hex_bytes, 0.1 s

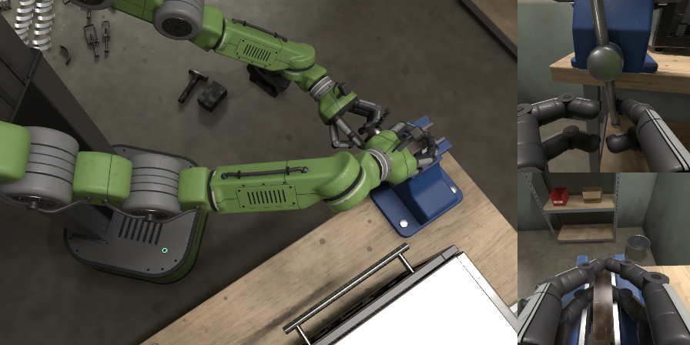R 304 828 356, 71 51 48, 55 1 -83, 0, tips 18 -5 146, 18 8 146, -18 8 146, -18 -10 147. L 250 990 428, 65 16 -74, -75 0 -66, 8, tips 1 12 151, 18 -11 108, -18 -11 108, -18 11 108. Camera 979, 0 94 34, 100 0 0

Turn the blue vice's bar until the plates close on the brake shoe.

800800800800800800FF680080080080080080080080080080080080088A73780F800800800FFF800800800800800800800800800800800800
